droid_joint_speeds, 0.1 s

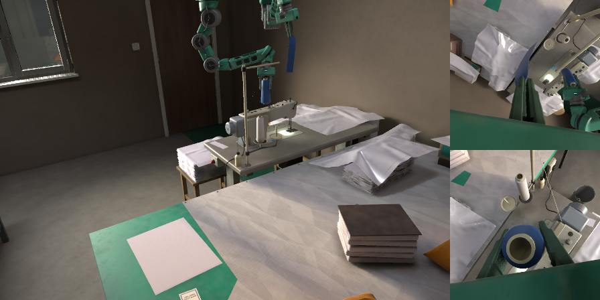R joints -50 -30 39 95 99 132 37, 320 -53 1167, 37 -37 -85, -70 -72 1, 52. L joints -32 72 24 18 49 -150 16, 594 -81 1503, 12 17 -98, -94 -29 -17, 2. Torso joints 626. Base. Camera 2046 -1346 1727, -79 44 -41, 51 86 -6

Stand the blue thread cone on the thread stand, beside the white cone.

[0.35, 0.41, -0.13, -0.43, -0.07, 0.09, 0.34, 0.62, -0.33, 0.50, -0.68, 0.06, -0.43, 0.27, -0.59, 0.95, 0.001, 0.000, 0.000, 0.00]
